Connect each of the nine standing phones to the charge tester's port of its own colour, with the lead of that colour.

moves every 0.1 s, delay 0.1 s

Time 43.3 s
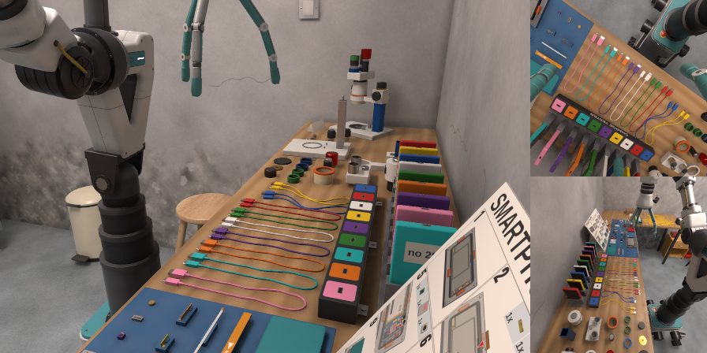C522 R482524417499600500525500597175t500404700i583548700m417548700e404452374

R499499502
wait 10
R500500501e499500497
Re500496497
Re500492497
Re500489496
Re501487496
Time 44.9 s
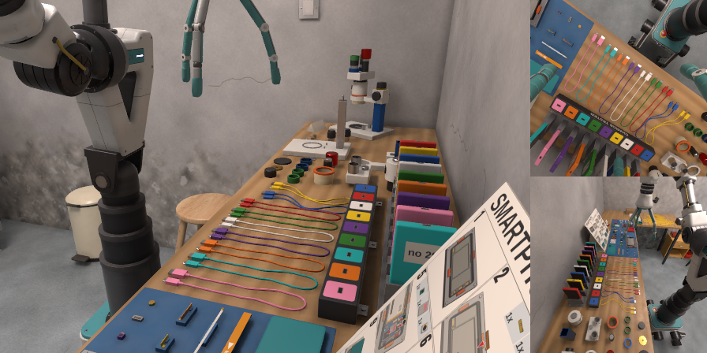C522 R482524417499600500525500597175t500404700i583548700m417548700e404449373

Re501484496
Re501482496
Re502481496
Re502481495
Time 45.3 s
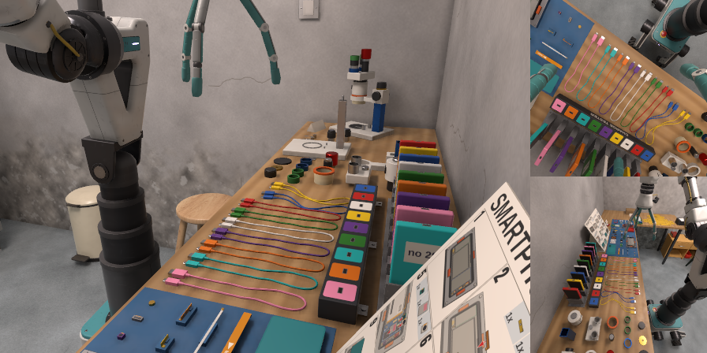C522 R482524417499600500525500597175t500404700i583548700m417548700e405442373

Re503481495
Re503482495
Re503483496
R499498501e502485496
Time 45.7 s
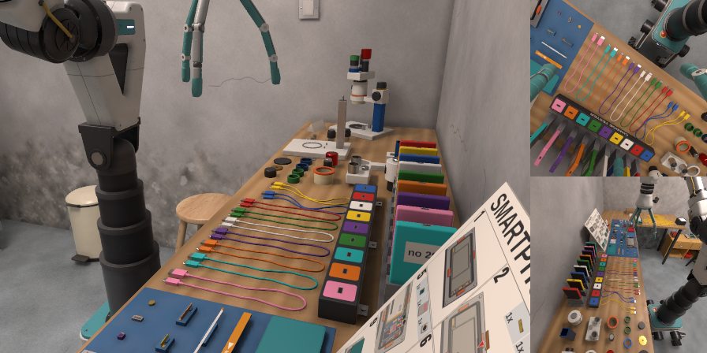C522 R482524417499600500525500597175t500404700i583548700m417548700e407435373

Re502488496
Re501491496
hold
hold
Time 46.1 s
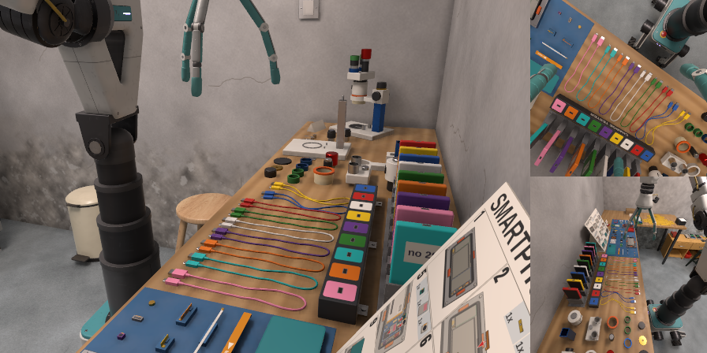C522 R482524417499600500525500597175t500404700i583548700m417548700e408431372

hold
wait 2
R499498502501501499500
R499498502503502498500e492504494
R499499502506504497500e486507491
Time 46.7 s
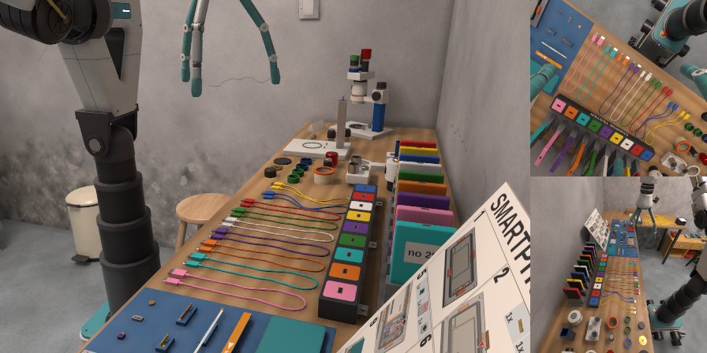C522 R482524417500600501526499597175t500404700i583548700m417548700e407431372

R500499502510506496500e480511488
R501500502514507494500e474517484
R503499503517509492500e468522481
R505498504521511490500e463528479
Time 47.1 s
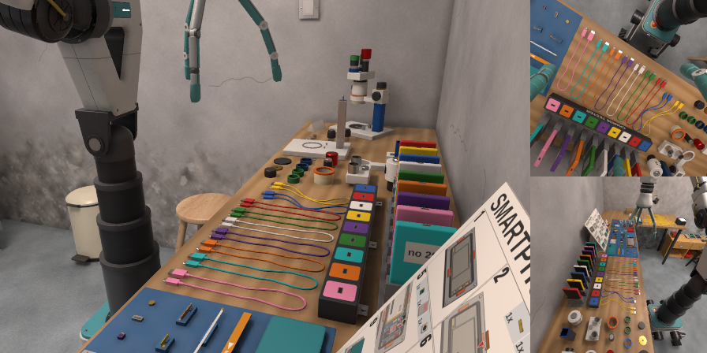C522 R483524418507598516533483593175t500404700i583548700m417548700e399435367

R508496507524513489500e461534478
R512494508527514487500e460542477
R516491510530515486500e461549476
R520489511532516485500e463557476
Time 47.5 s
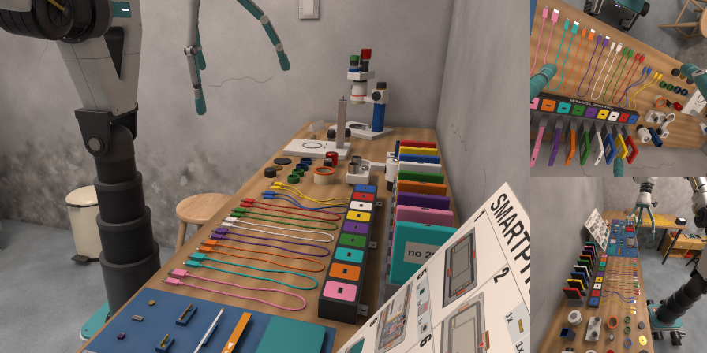C522 R487523422522589539541455579175t500404700i583548700m417548700e387447360

R524486512534517485500e468563477
R527484513535517485500e474570479
R530483514535517486500e482574481
R533484516536516488500e492577483
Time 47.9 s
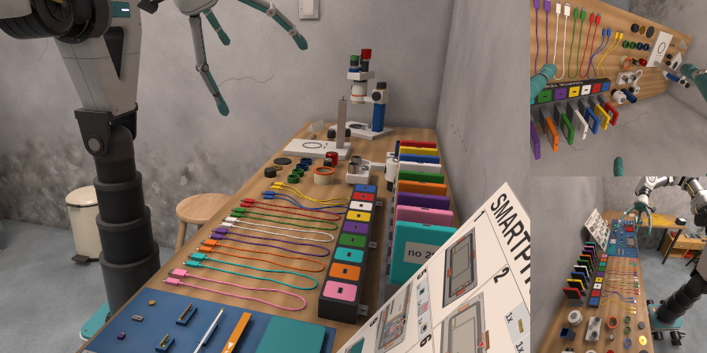C522 R497516427546562563543422546175t500404700i583548700m417548700e377468353

R535486518535515490500e502579486
R536489521534514493500e512575490
R537492526532513496500e520570493
R537497532530511500500e530562497
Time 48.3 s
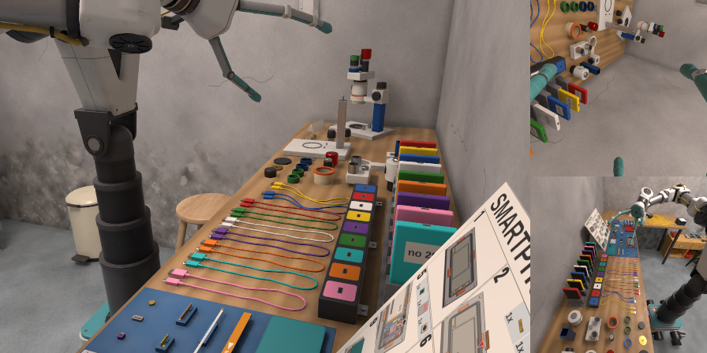C522 R509510433564528572538408502175t500404700i583548700m417548700e380494349

R535502539527508503500e538556500
R532507545523506506500e542548502
R527511549519504508500e544541505
R521513552515502509500
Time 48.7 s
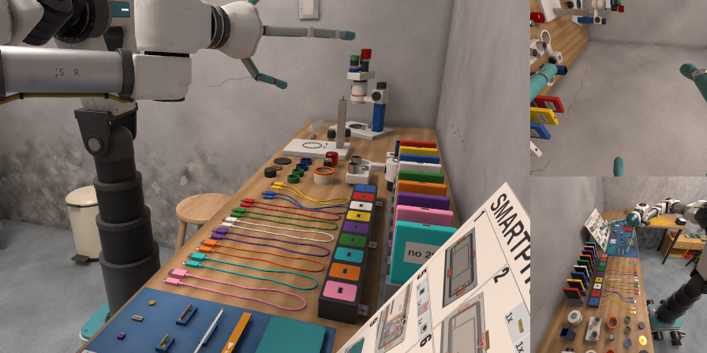C522 R522510447570506571541415467175t500404700i583548700m417548700e395511350

R515515554511500510500
R511517553508499510500
R506517550505498510500
R502516545503498509500
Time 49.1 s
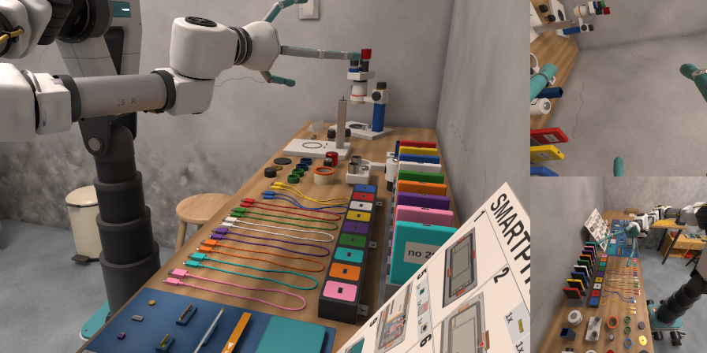C522 R527516465569506572551425458175t500404700i583548700m417548700e411520353

R500514538501498508500
R499512531500498506500
R498509522499498504500
R498505514e506502502
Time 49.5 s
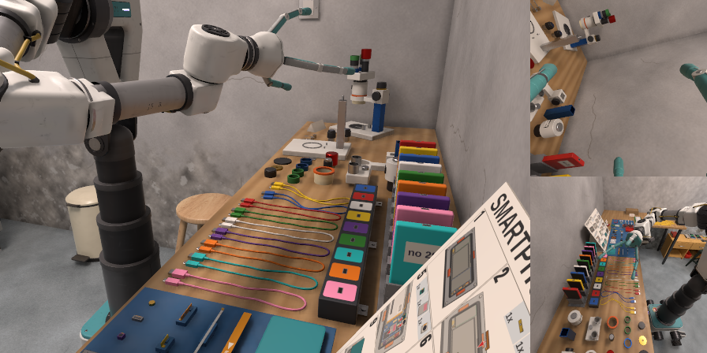C522 R527521476566511574557429459175t500404700i583548700m417548700e420522355

Re500502500
R498500504
hold
hold
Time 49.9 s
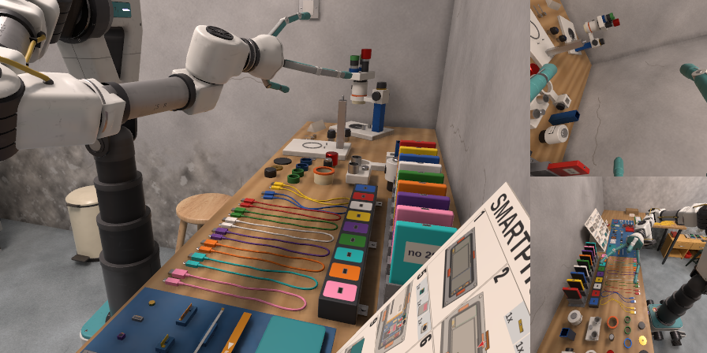C522 R526522478566511574558430459175t500404700i583548700m417548700e421522356

hold
hold
hold
R499498502
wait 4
R502498502500500501500
R507497502500502502500
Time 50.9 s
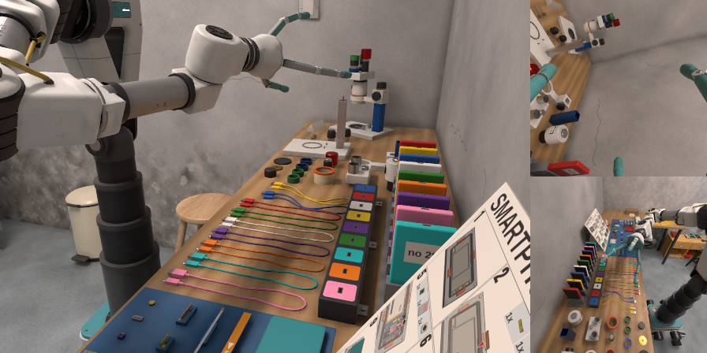C522 R526521478566511574558430459175t500404700i583548700m417548700e421522356

R514496501500503503500
R522496501500505505500e515499505
R528496502499506506500e521499507
R533497505498507509500e528497509
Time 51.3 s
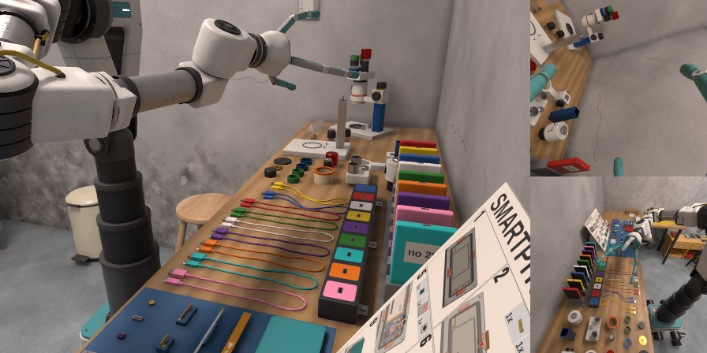C522 R533521477569515571560433456175t500404700i583548700m417548700e427521357

R535499507496508511500e535493512
R534502511494508513500e540487514
R529506516492506516500e543482516
R523510521489504518500e546476519
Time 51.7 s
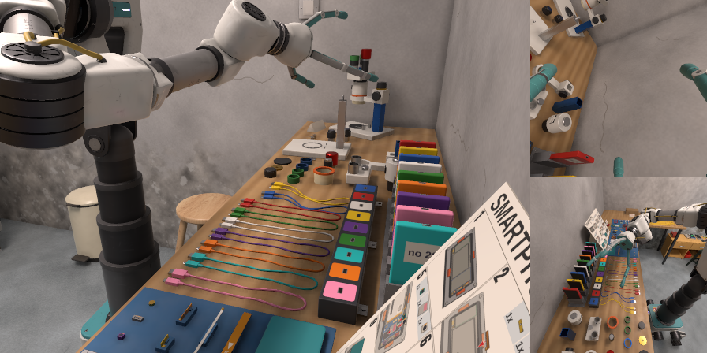C522 R546522480571529564565439455175t500404700i583548700m417548700e441518362

R514514525485501520500e548472523
R502516529481499521500e548466525
R489517530478496522500e546460527
R476517529476493523500e544456531
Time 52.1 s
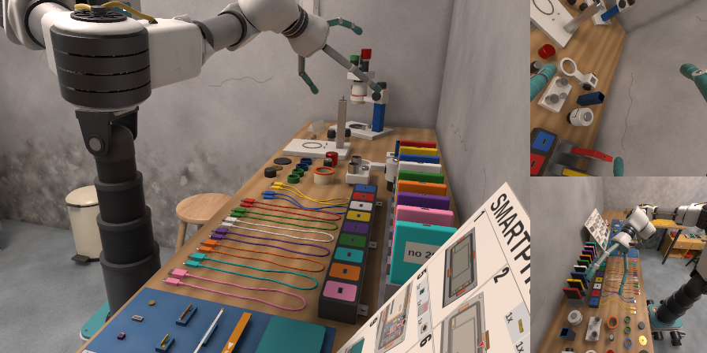C522 R547531489558560555581450468175t500404700i583548700m417548700e458508371

R466516526474490523500e540453533
R456513521472487523500e537451536
R449509516471485522500
R446505509471484520500
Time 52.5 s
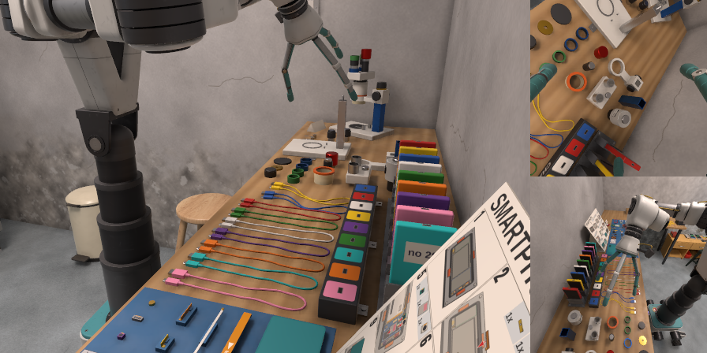C522 R531537495532587537594467495175t500404700i583548700m417548700e471492383

R445501503472484519500
R448497498474485517500e516460531
R452494495477486515500e512461530
R459492494480488513500
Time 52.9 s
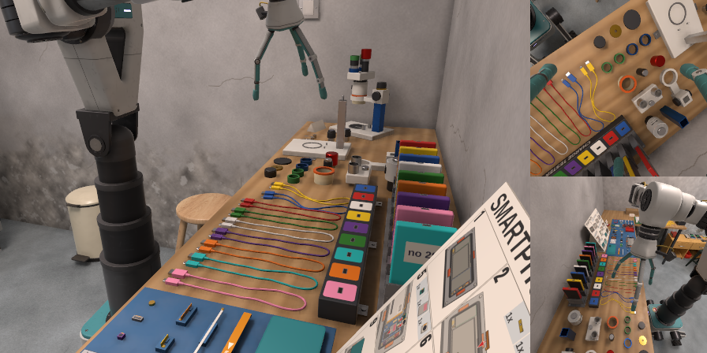C522 R514538493512598516597485517175t500404700i583548700m417548700e478477395

R467492494484490511500
R476493495488493508500
R485495497493495505500
hold
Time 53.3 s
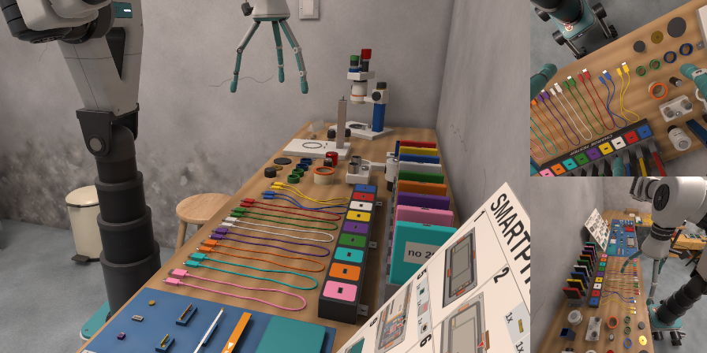C522 R504536489501600501596499528175t500404700i583548700m417548700e480471401

hold
hold
hold
B500498500
B502489500
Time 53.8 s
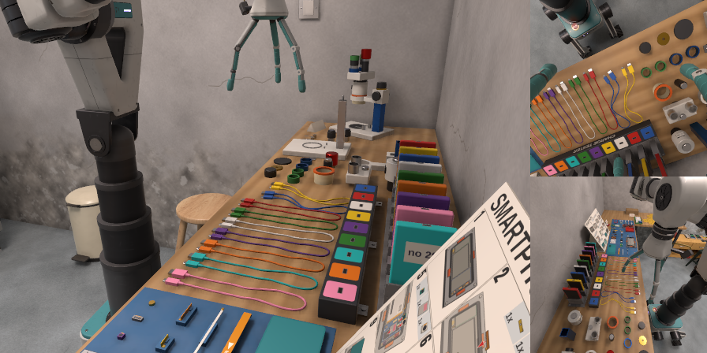C522 R503536489500600500596500529175t500404700i583548700m417548700e480470401

B504474500
B506461500
B506455500
B506459500
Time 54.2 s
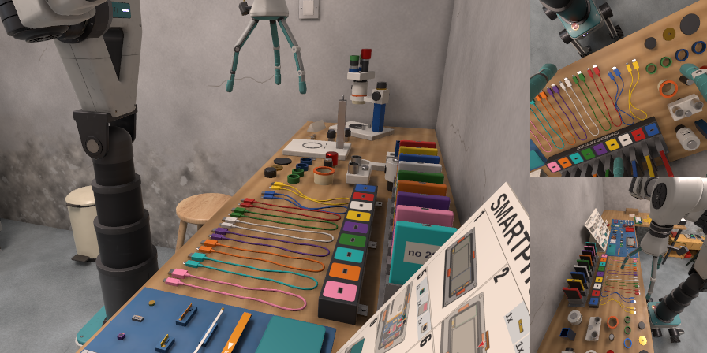C522 R503536479500600499596500529175t500404700i583548700m417548700e478471385

B504472500
hold
R501500513
hold
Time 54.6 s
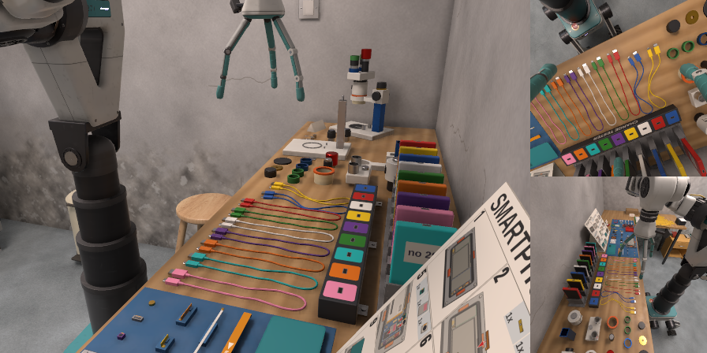C522 R500536463500600502596499528175t500404700i583548700m417548700e478470380

hold
hold
hold
hold
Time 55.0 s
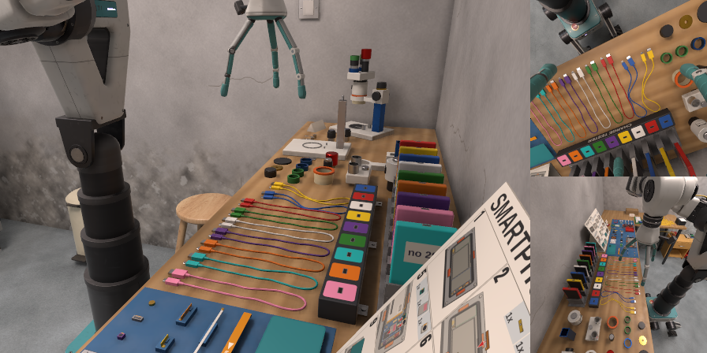C522 R502536470500600500596500529175t500404700i583548700m417548700e478470380

hold
hold
hold
R499499503 B500500500
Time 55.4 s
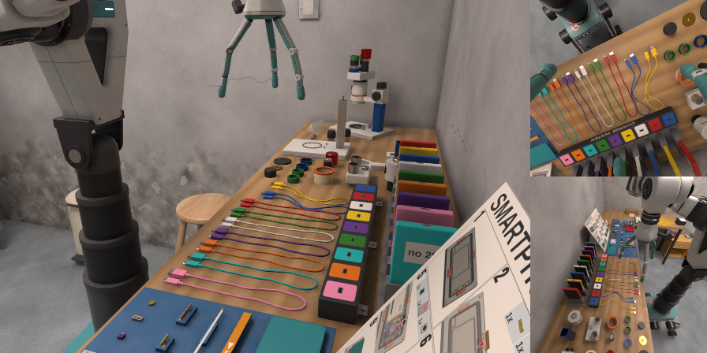C522 R501536466500600501596500529175t500404700i583548700m417548700e477470379

R498499503500504502500t500506500i495497500m505497500
R497499502500508504500t500512500i490494500m510494500
R495500502500512507500t500512500i490494500m510494500
R494501504500515509500t500511500i490495500m509495500
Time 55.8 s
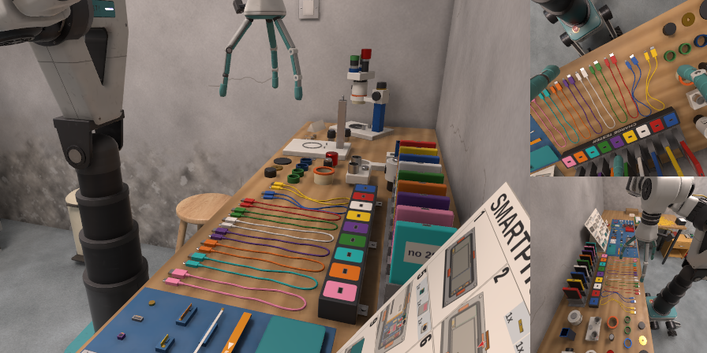C522 R500536467496600501598504521157t500415700i574542700m426542700e478470379

R493505505500517509500t500511500i490495500m510495500
R493511504500518510500t500511500i490495500m510495500
R493524504500518510500t500511500i491494500m509495500
R493536504500518510500t500511500i491494500m509494500
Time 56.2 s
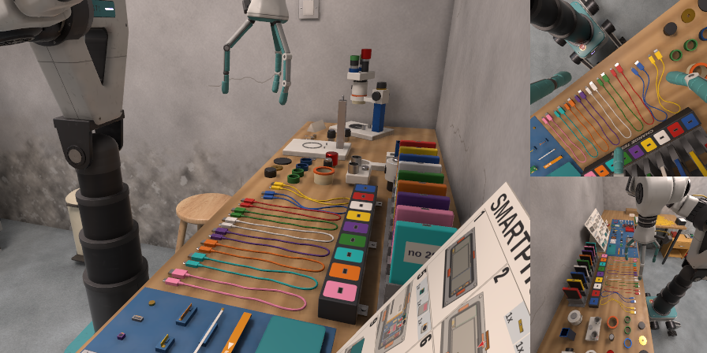C522 R497539468485599503599515501131t500429700i562536700m438536700e479473380

R493548504500516508500t500511500i491494500m509494500
R494554504500514507500t500511500i490494500m510494500
R495557503500512506500t500511500i490494500m510494500
R495558503501510505500t500511500i490494500m510494500e501533495
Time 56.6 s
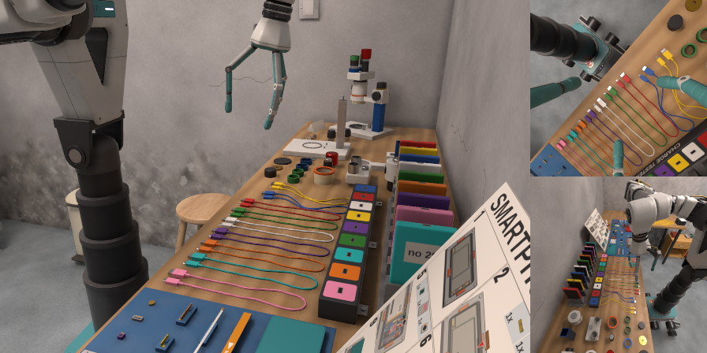C522 R495554469477597506596524485106t500441700i552530700m448530700e480483379

R496559503501509504500t500512500i490494500m510494500
R496559502500508504500t500512498i490494500m510494500
R496559502500508504500t500512487i490494490m510494491
R496558502500508504500t500512476i489494480m511494481
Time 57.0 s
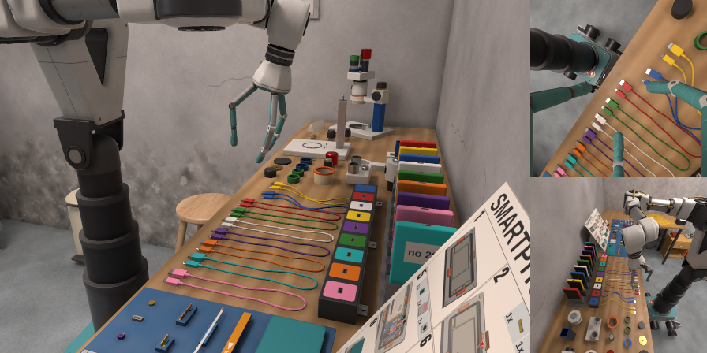C522 R493575470472595509592530475077t500457698i539522700m460523700e481495379

R496553503500507503500t500512471i490494470m510494471
R497546502500505502500t500511481i491495478m509495477
R497536502500503501500t500511492i491495488m509495487
R498527502500502501500t500510499i491495497m509495496
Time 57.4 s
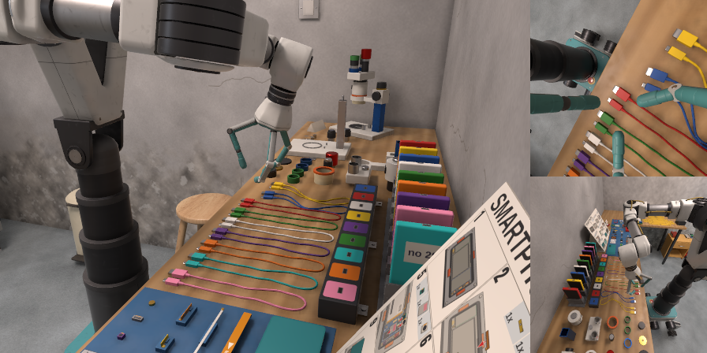C522 R492594471468594511589534468041t500474668i524513669m476514669e480506380

R498517502t500512500i491495499m509495499
R499510502500501500500t500506499i490495499m510494499
Rt500506500i495497500m505497500e499500499
R499502501t500503500i496498500m504498500
